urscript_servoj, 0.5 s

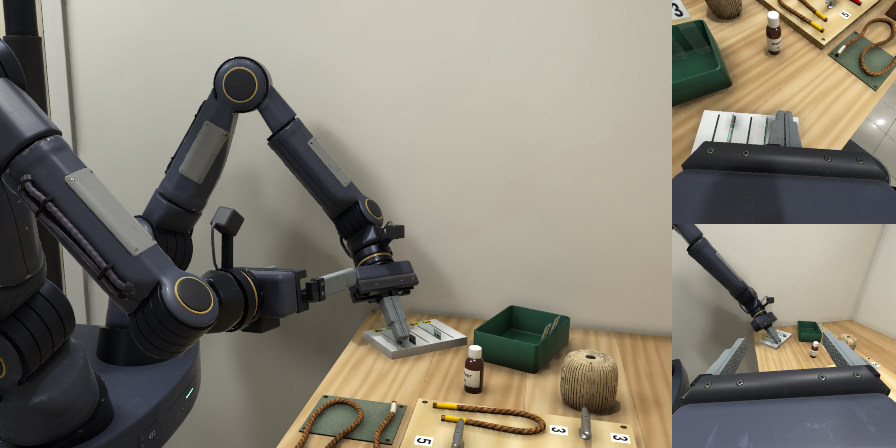R joints 12 11 -10 121 77 74 36, 426 -136 214, 39 92 -7, 92 -38 13, 110. L joints -20 31 -35 109 67 40 62, 520 146 40, 41 -56 -72, -81 -59 0, 0. Torso joints 475. Camera 622 -970 472, -18 96 -22, 98 19 0
servoj([0.2016, 0.1838, -0.1662, 2.1100, 1.3385, 1.2853, 0.6209]) # right
rq_move(0) # right
servoj([-0.3497, 0.5476, -0.6120, 1.9080, 1.1728, 0.7025, 1.0795]) # left
rq_move(255) # left
set_torso([0.475])

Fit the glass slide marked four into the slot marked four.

servoj([-0.3343, 0.5590, -0.6006, 1.9119, 1.1926, 0.6970, 1.0525]) # left
